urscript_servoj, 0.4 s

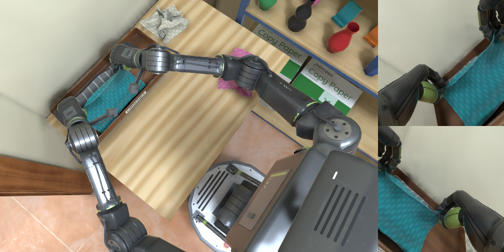R joints 63 20 -53 74 27 -60 36, 701 -103 109, 30 4 -95, 94 15 31, 0, tips 16 42 123, 21 55 125, 4 51 125, -12 48 121, -27 50 110. L joints 60 16 -43 69 30 -57 20, 712 102 98, 29 -7 -95, -92 25 -30, 0, tips 16 -43 122, 21 -57 125, 4 -57 124, -13 -54 122, -28 -55 109. Torso joints 380. Base. Camera 259 101 933, 14 -21 -97, -80 -60 1
servoj([1.1026, 0.3533, -0.9218, 1.2945, 0.4704, -1.0418, 0.6226]) # right
rq_move(255) # right
set_thumb([0.016, 0.042, 0.123]) # right
set_index([0.021, 0.055, 0.125]) # right
set_middle([0.004, 0.051, 0.125]) # right
set_ring([-0.012, 0.048, 0.121]) # right
set_little([-0.027, 0.050, 0.110]) # right
servoj([1.0420, 0.2853, -0.7541, 1.1976, 0.5188, -0.9870, 0.3470]) # left
rq_move(255) # left
set_thumb([0.016, -0.043, 0.122]) # left
set_index([0.021, -0.057, 0.125]) # left
set_middle([0.004, -0.057, 0.124]) # left
set_ring([-0.013, -0.054, 0.122]) # left
set_little([-0.028, -0.055, 0.109]) # left
set_torso([0.380])
set_base([0.000, 0.000, 0.0000])

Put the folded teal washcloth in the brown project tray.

servoj([1.1084, 0.3320, -0.9214, 1.2328, 0.4809, -1.0070, 0.6029]) # right
set_thumb([0.017, 0.052, 0.119]) # right
set_index([0.021, 0.050, 0.123]) # right
set_middle([0.004, 0.047, 0.123]) # right
servoj([1.0579, 0.2625, -0.7587, 1.1273, 0.5274, -0.9568, 0.3194]) # left
set_thumb([0.017, -0.050, 0.119]) # left
set_index([0.021, -0.051, 0.123]) # left
set_middle([0.004, -0.055, 0.124]) # left
